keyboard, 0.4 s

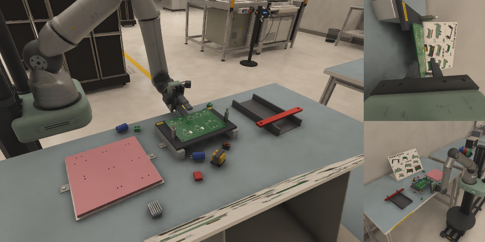R 31 399 640, 49 17 -85, 9 -99 -14, 32. Base. Camera 460, 1 56 83, 100 -2 0

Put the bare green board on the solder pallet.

> s1 z18
